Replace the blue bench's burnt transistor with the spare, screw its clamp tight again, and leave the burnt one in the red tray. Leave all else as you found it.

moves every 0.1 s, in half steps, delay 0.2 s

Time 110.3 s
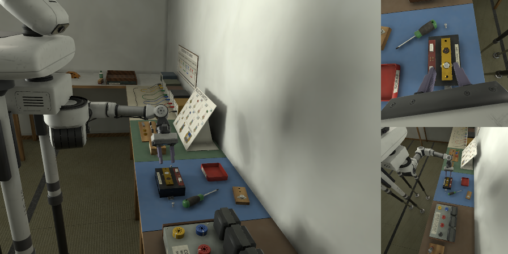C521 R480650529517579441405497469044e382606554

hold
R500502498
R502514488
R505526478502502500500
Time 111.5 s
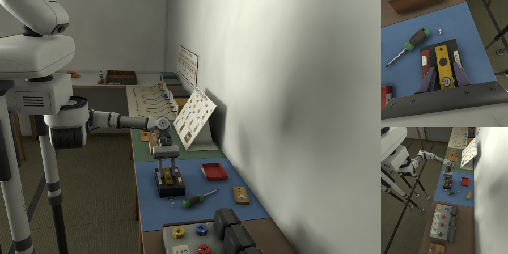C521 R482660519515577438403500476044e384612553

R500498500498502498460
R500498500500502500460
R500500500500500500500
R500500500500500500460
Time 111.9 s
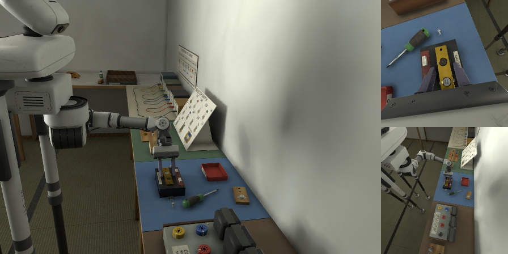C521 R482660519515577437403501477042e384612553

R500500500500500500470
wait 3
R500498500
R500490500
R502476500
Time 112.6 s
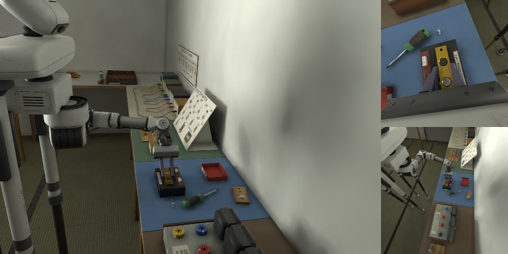C521 R482660519515576437403501477029e384612553

R510462504
R526458513
R557472528
R587490538
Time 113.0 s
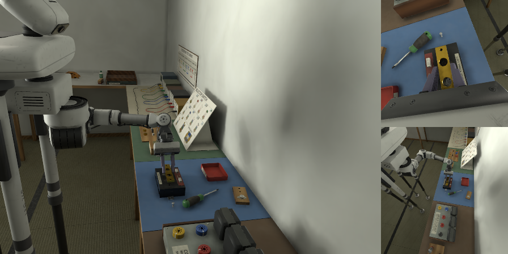C521 R485653520515577438403501477029e387609554

R599508541
R591524539
R561552526
R532578515500498500500
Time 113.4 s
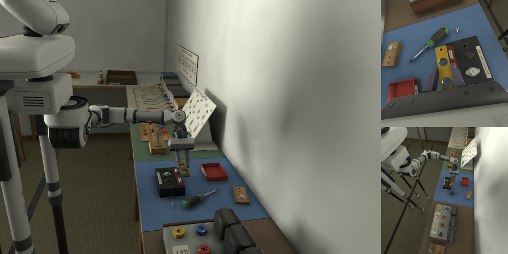C521 R504654529515576437403500477029e406609556

R512574506
R504554500
R500532500
R498520500
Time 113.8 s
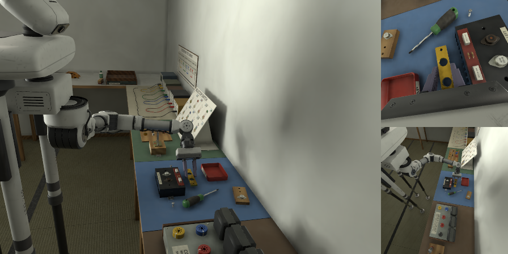C521 R508668531515576437403500477029e411615554

R498510502
hold
hold
R500500500
hold
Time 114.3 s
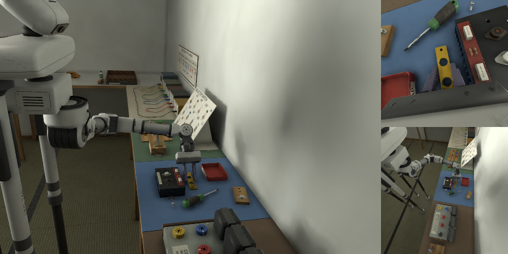C521 R508671531516576437403500476029e411617554

hold
hold
R500500500500500500515
hold
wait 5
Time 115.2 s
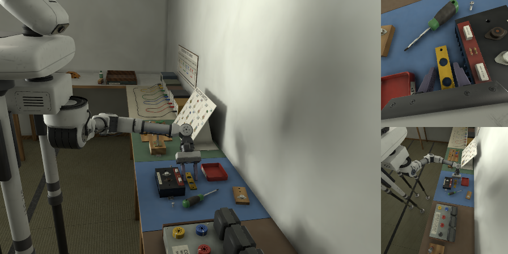C521 R508671531516576437403500476044e411617554

R500488500
R498470500
R498444500
R494422500500498500500
R480418493502490500500
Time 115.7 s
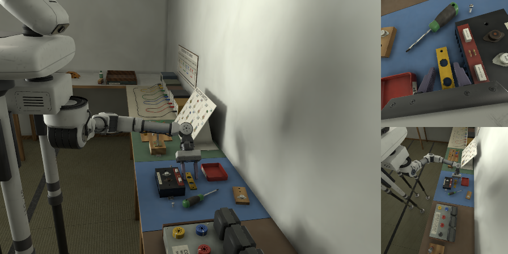C521 R508667531515576437403500476044e410614555

R460426485502480500500
R435450476502466502500
R415474470502454502500
R407490465498450500500
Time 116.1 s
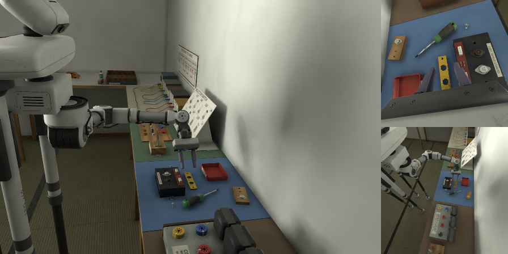C521 R502651528522577441406501466044e396606556

R411498463496454498500
R433506472496464498500
R458512483496478498500
R480510493498490498500
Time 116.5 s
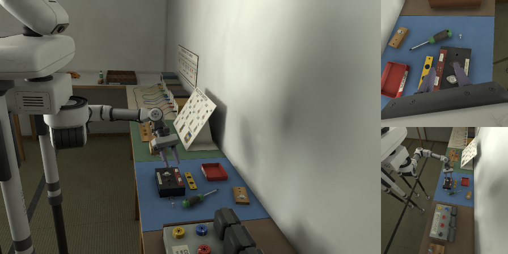C521 R483649521541577451423501436044e368606549

hold
hold
hold
R508514492
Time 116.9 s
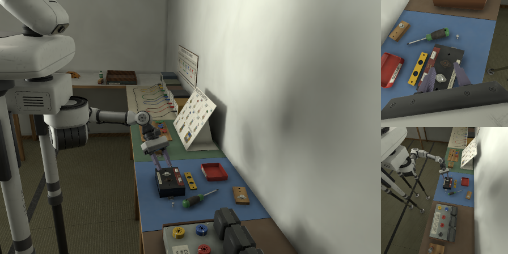C521 R479651520545576454428501430044e363607547

R515528482500500502500
R521538477
R523540477
R519534481
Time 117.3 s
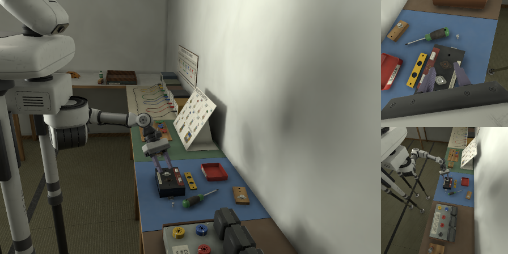C521 R481654517545577454428500431044e366609548

R512522488
R506510494
hold
hold
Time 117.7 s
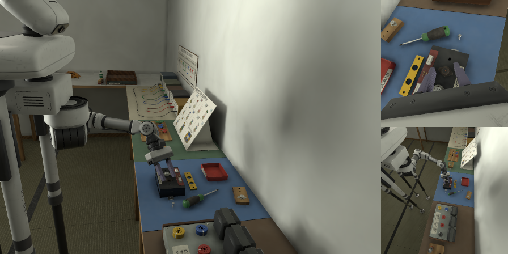C521 R485661514544577454428500431044e370611549

hold
R498498502500500500460
R498496502500498500460
R498496502500498500460
R500498500500500500460
hold
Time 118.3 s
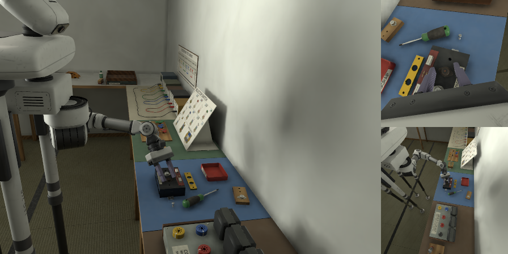C521 R485660514545577454429500430034e369610549

hold
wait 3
R500498500
R500488500
R500476500
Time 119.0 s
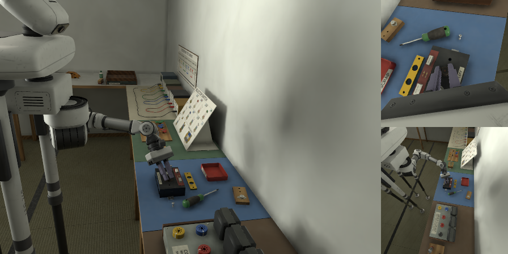C521 R485660514545577454428500430018e370610549

R502464502500498500500
R510456506500494502500
R531464521504478506500
R555482538506462510500
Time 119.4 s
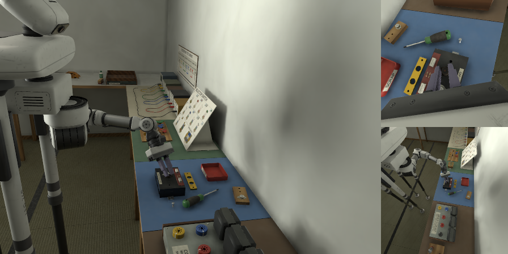C521 R486653515545577455430500429018e370606550

R575498552508448512500
R584504560508438510500
R590506563508434506500
R590508563506434502500
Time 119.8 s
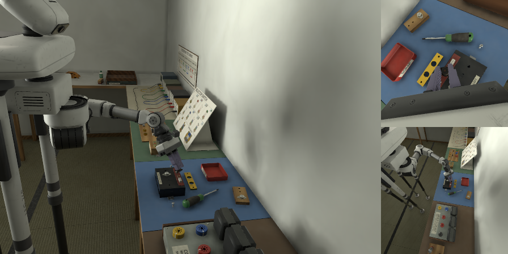C521 R500651525551583477459499409018e383595555

R590506563504432496500
R588506565504432490500
R588506565504434484500
R588508563505436482500
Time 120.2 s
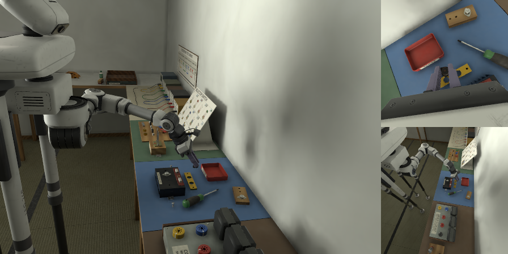C521 R519652539556582506507503400018e400592558

R582516558503440478500
R571526552503448478500
R545536533502468484500
R520538515502484492500
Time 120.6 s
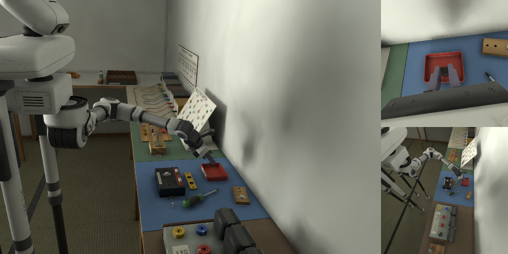C521 R536655551559573533548501412018e416603556

R504526506
hold
hold
hold
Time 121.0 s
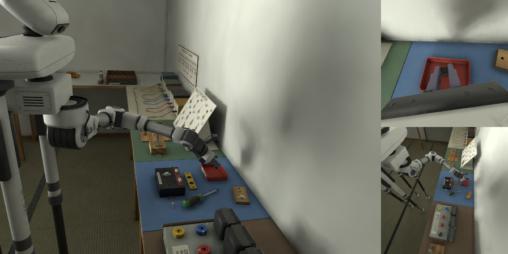C521 R539660553559571538554500416018e418609555

R500502500
R500506500
R500510498
R500512498
R500512500
R500512500
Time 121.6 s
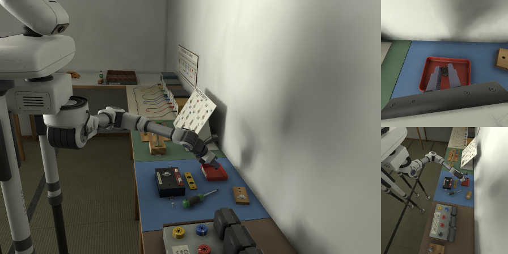C521 R539662553559571538554500416018e418610555

R500512500
R500512500
R500512500
R500512500
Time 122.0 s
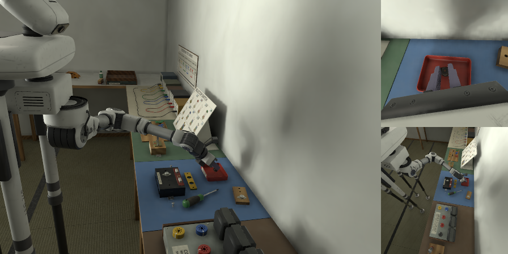C521 R539664553559571538554500416018e418611554

R500512500
R500512500
R500514500
R500500500
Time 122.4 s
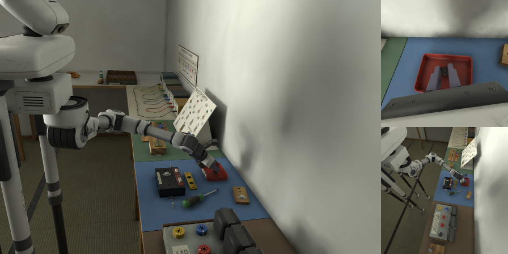C521 R539666553560571538554500416018e418613554

hold
hold
hold
hold
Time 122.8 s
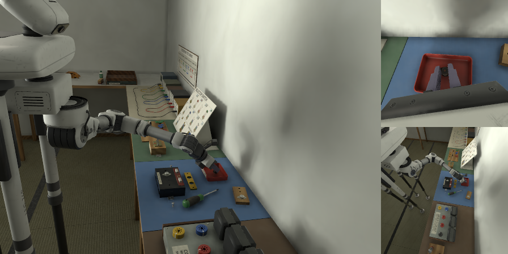C521 R539666553559571538554500416018e419613554

hold
R500500500500500498526
hold
hold
hold
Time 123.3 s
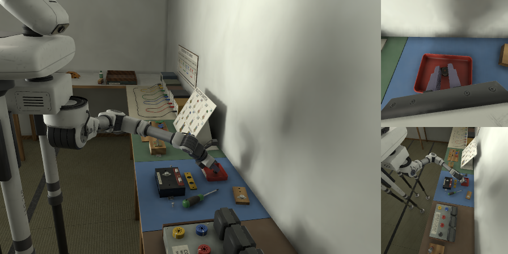C521 R539666553560571538554500416018e418613554

hold
hold
hold
hold
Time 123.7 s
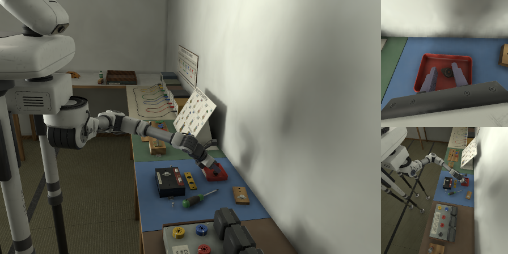C521 R539666553560570538554500416044e418613554

R500492500
R500478500
R500462496500498502500
R504450486498494504500
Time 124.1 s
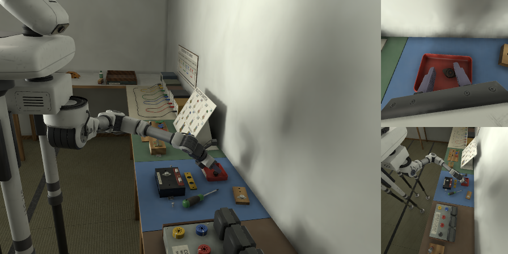C521 R539665553560570538554500416044e418612554

R513452468494482504500
R524474445490466508500e583486482
R532492425488456510500e613492467
R534500417488450510500
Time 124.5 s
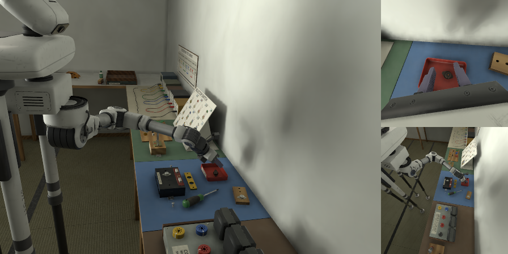C521 R540656548555573541561498421044e427608553

R532504413492446510500
R534504413496446508500
R535504411498446506500e624482415
R534504413502444506500e619464405
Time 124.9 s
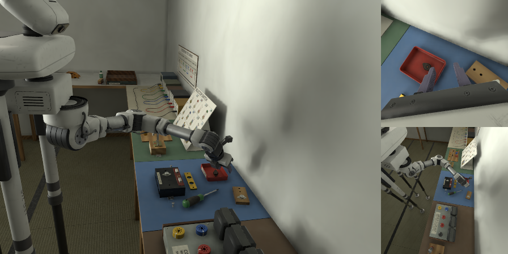C521 R548656531532579552586498449044e454609540

R534500413506444504500e615450391
R535500411510446502500e608450375
R532500413514448500500e592454363
R532502417516452498500e578478352
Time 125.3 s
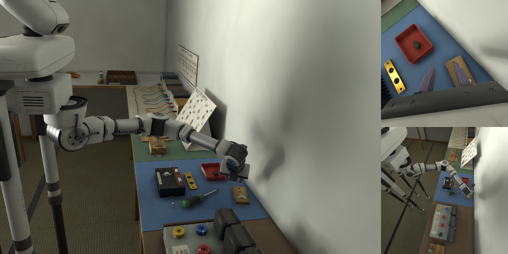C521 R556656512506579562599502488044e478600518

R528508433514462496500e556500368
R517518456510476498500e531518407
R509516480506488498500e513518450
hold
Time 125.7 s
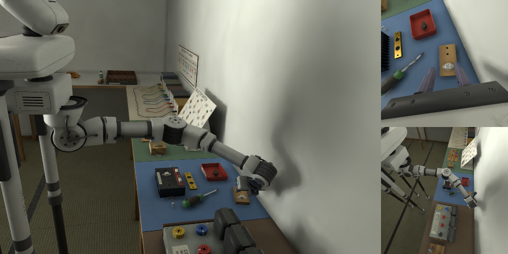C521 R563657496485571569598500521044e491598491

hold
hold
hold
R500508514
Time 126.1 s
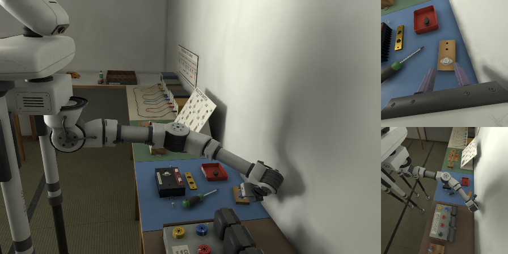C521 R563658495484571569597499523044e491600489

R499518530
R497526540498500502500
R495530540
R495526532
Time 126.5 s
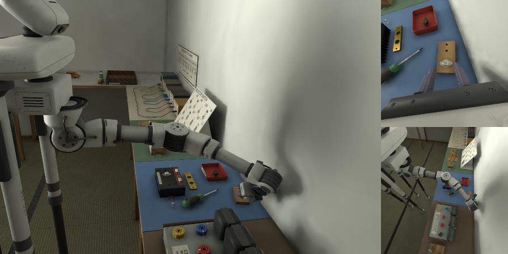C521 R563661499484571569597499523044e490601491

R497518520
hold
hold
R500500500
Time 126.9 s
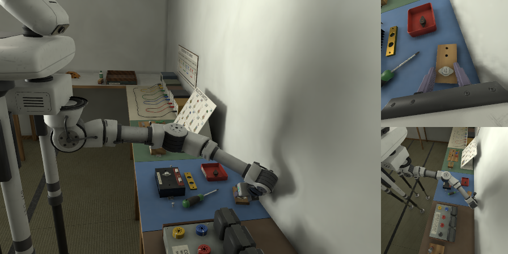C521 R562666505484571568597500523044e489603494

hold
R500500500500498500460
R500500500500498500460
R500500500500500500460
hold
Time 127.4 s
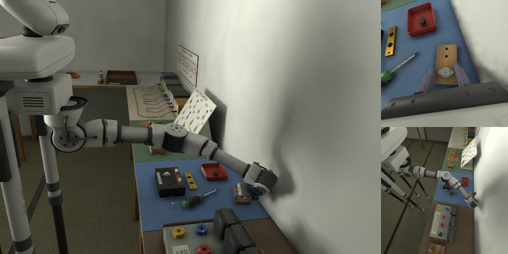C521 R562666505483571568597500523044e489603494

R500500500500500500464
hold
R500498500
R500490500
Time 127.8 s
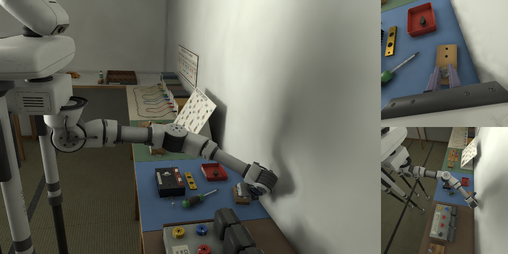C521 R562666505483571568597500523018e489603494

R500476500
R500458500
R498444500498502502500
R486442500490514508500
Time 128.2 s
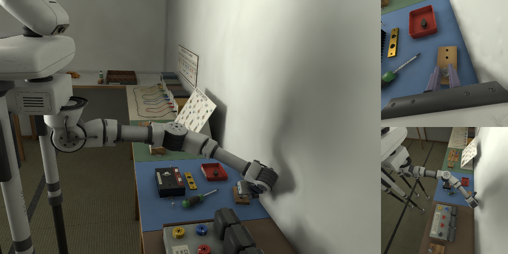C521 R562661505484571568597500523018e489600495

R470448503480526515500
R448468509465544525500
R434488510455560531500e437428610
R426500512451570529500e421430614
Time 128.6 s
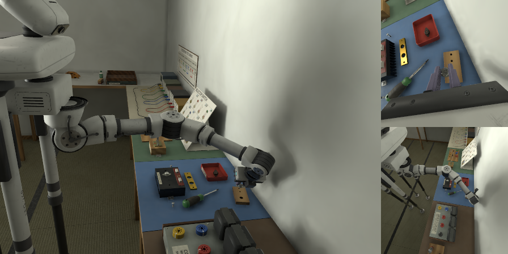C521 R556651505488579560599513503018e483592510

R422502510453574525500e409466611
R424504508453578519500e401500607
R426504508456580513500e395510597
R426502510460582507500e389518587
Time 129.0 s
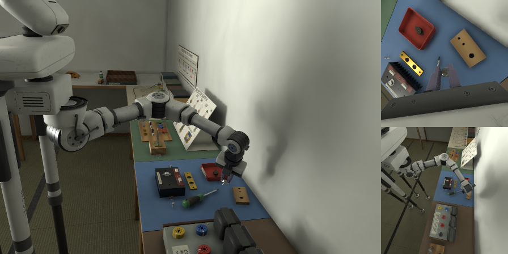C521 R540651507498594534582521447018e465583533

R424500510462584501500e382530579
R424500508464584493500
R426500508466584487500
R426500510469584481500
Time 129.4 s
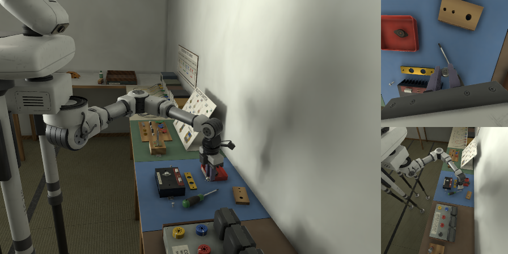C521 R524651509509599504535501406018e440588550

R426496510471584475500
R426496510475582467500
R426496510477580461500e374584500
R426496510479578457500e376592486
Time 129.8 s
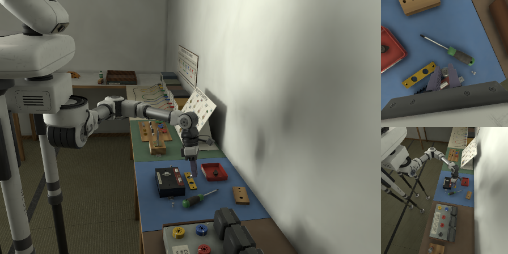C521 R507651511520594474473480406018e412601557

R426496512481574453500e385592473
R428496510483568450500
R436502510485560450500
R454512507491542464500
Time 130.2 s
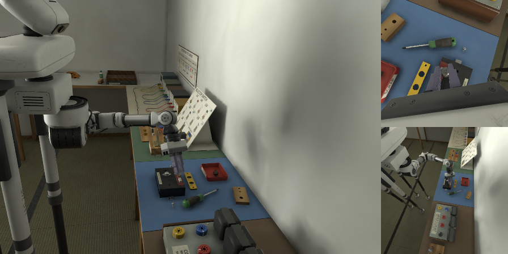C521 R492650512530580448424487437018e387620552

R476520503495522480500
R490514500498510492500
R498506500
hold
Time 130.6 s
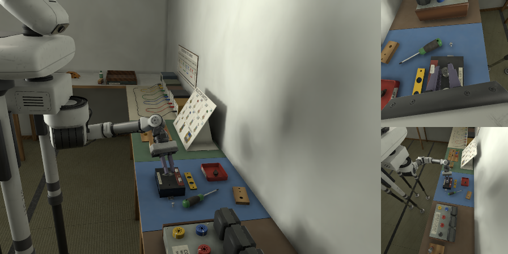C521 R485653513532571437411500455018e379630546

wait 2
R500504502
R498508502
R496512502500502498500
R496512502
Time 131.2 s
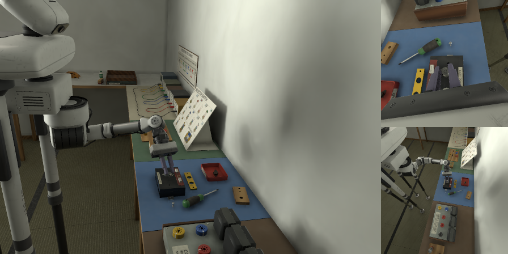C521 R485653513532571437411500455018e379630545

R498510502500502500500
R500510502
R500510500
R500510500
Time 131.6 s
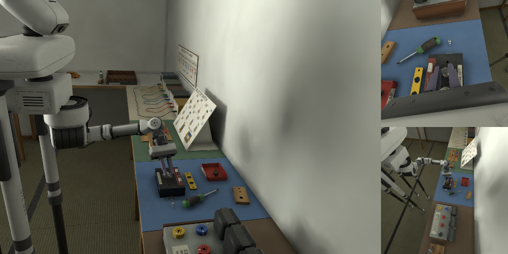C521 R484656514531571437410500456018e378631545

R500510500
R500510500
R500512502
R500512502
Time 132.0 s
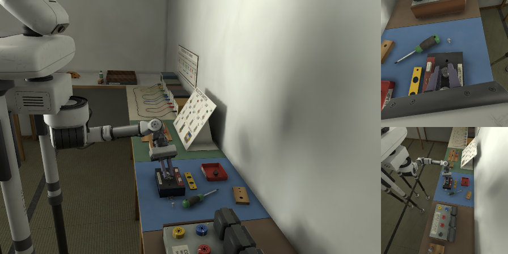C521 R484658514531571437410500456018e378632544

R500512502
R500510502
R500500500
R500500502
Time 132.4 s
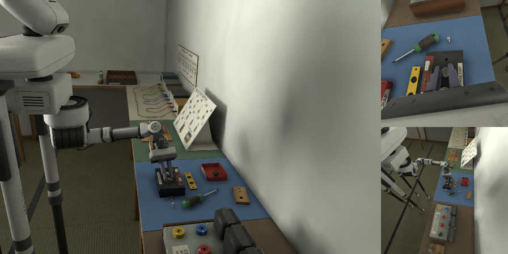C521 R484660514531570436410500456018e378633544

hold
hold
hold
hold
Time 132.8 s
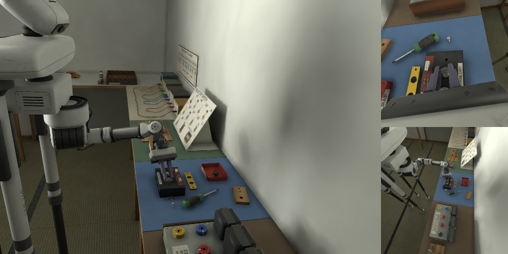C521 R484660514531571436410500456018e378633544

R500500502500500500526
hold
hold
hold
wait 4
